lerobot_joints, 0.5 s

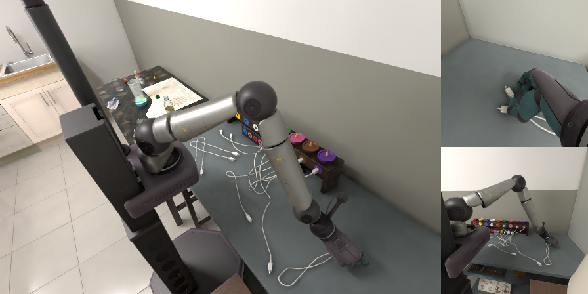R joints 47 68 -14 86 -3 -18 61, 415 -526 14, 46 -4 -89, -11 -99 -1, 9, tips 18 30 106, 17 64 108, 6 44 75, -10 40 66, -22 40 59. Torso joints 776. Base. Camera -40 -634 801, 35 67 -65, 82 -55 -13
{"j1.pos": 47.3, "j2.pos": 68.4, "j3.pos": -13.8, "j4.pos": 86.5, "j5.pos": -3.0, "j6.pos": -17.5, "j7.pos": 61.4, "grip.pos": 9, "thumb_x.pos": 17.6, "thumb_y.pos": 30.3, "thumb_z.pos": 106.0, "index_x.pos": 17.5, "index_y.pos": 64.4, "index_z.pos": 108.2, "middle_x.pos": 5.8, "middle_y.pos": 43.5, "middle_z.pos": 74.7, "ring_x.pos": -10.2, "ring_y.pos": 40.4, "ring_z.pos": 66.1, "little_x.pos": -21.6, "little_y.pos": 39.5, "little_z.pos": 59.1, "t1.pos": 776.4, "forward.pos": 0.0, "left.pos": 0.0, "turn_left.pos": 0.0}

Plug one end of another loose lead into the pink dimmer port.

{"j1.pos": 76.0, "j2.pos": 68.1, "j3.pos": 13.7, "j4.pos": 86.3, "j5.pos": -54.4, "j6.pos": -18.8, "j7.pos": 61.8, "grip.pos": 9, "thumb_x.pos": 17.2, "thumb_y.pos": 30.1, "thumb_z.pos": 106.8, "index_x.pos": 17.8, "index_y.pos": 64.2, "index_z.pos": 108.2, "middle_x.pos": 6.6, "middle_y.pos": 43.8, "middle_z.pos": 74.4, "ring_x.pos": -10.2, "ring_y.pos": 40.4, "ring_z.pos": 66.1, "little_x.pos": -21.4, "little_y.pos": 39.5, "little_z.pos": 59.2, "t1.pos": 776.4, "forward.pos": 0.1, "left.pos": 0.1, "turn_left.pos": 0.0}
